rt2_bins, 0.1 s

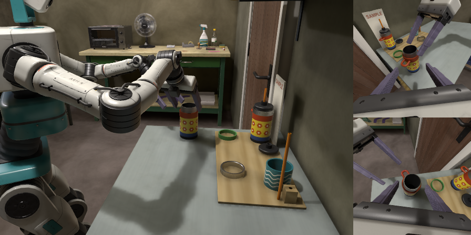R 564 -196 142, 49 37 -79, 60 -80 0, 91. L 555 -89 125, 23 -80 -56, -96 -27 0, 95. Camera 75 -1028 489, 43 82 -38, 88 -47 -1

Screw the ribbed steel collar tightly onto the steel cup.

0 125 114 129 122 131 136 74 129 124 121 128 128 128 66
